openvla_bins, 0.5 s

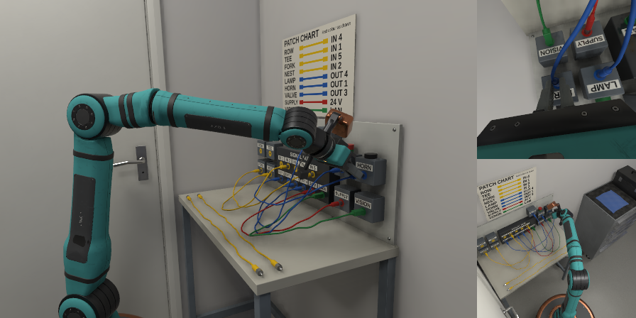R 316 39 896, 76 51 40, -38 -15 91, 13. Camera 406, -3 -98 -18

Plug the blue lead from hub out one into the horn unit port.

131 128 129 128 128 128 0
